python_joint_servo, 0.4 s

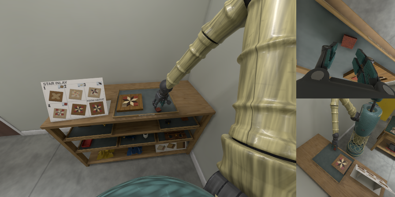R joints 148 22 1 123 104 13 -126, 678 -315 66, 34 3 -94, -9 100 0, 55. Torso joints 611. Camera 131 -30 611, 74 -27 -62, -34 -94 0
arm.servo_j([2.582, 0.391, 0.022, 2.154, 1.817, 0.232, -2.203])
arm.gripper.move(0.055)
torso.move(0.611)

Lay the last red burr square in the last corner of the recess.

arm.servo_j([2.527, 0.297, -0.026, 2.143, 1.746, 0.123, -2.066])
